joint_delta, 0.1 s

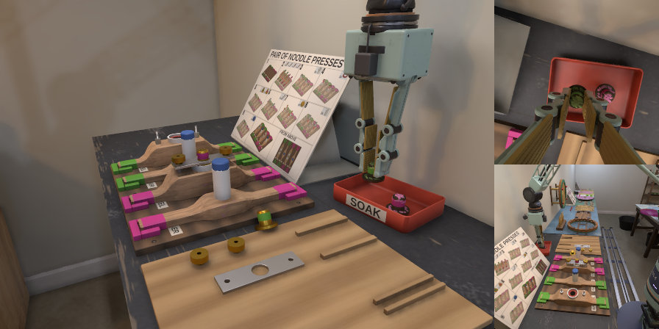R joints 15 51 87 0 41 -23, 884 -222 72, 0 0 -100, 14 -99 0, 22. Torso joints 146. Camera 398 -697 329, 38 85 -37, 90 -42 -3

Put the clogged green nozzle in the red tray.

R500504498500500499492
